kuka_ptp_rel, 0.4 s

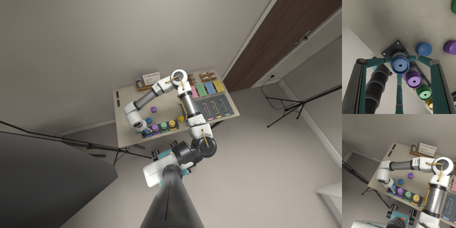R joints 102 12 -107 111 -86 75 -6, 337 70 73, 1 -4 -100, 22 -97 4, 46, tips 0 -26 198, 26 17 199, -26 17 199. Torso joints 377. Camera 47 -28 1016, 33 -15 -93, -42 -91 0

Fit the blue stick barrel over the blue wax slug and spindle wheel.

PTP_REL {A1 -0.72, A2 -0.13, A3 -0.56, A4 -0.32, A5 -0.82, A6 -0.42, A7 -0.01}
GRIP(31.6)
